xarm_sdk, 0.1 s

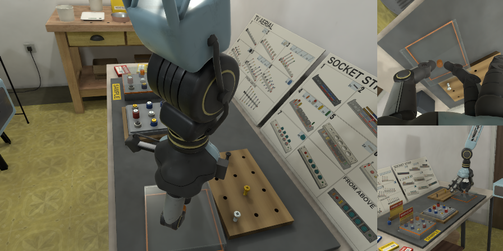R 500 26 79, 2 5 -100, 50 86 5, 18, tips 0 -22 176, 30 121 160, 0 19 178, -30 125 157. Camera 434 -233 483, 19 77 -61, 98 -18 7
arm.set_servo_cartesian([500.4, 26.3, 79.3, 177.1, -0.1, 149.8])
arm.set_gripper_position(101)
arm.move_thumb(0.0, -22.0, 175.5)
arm.move_index(30.3, 121.5, 159.9)
arm.move_middle(0.0, 19.3, 177.9)
arm.move_ring(-30.3, 124.6, 157.0)

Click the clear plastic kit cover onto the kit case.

arm.set_servo_cartesian([500.4, 26.3, 79.5, 177.1, -0.1, 149.8])
arm.set_gripper_position(57)
arm.move_thumb(0.0, -18.0, 175.5)
arm.move_index(30.3, 125.0, 156.5)
arm.move_middle(0.0, 14.8, 177.9)
arm.move_ring(-30.3, 124.5, 157.1)
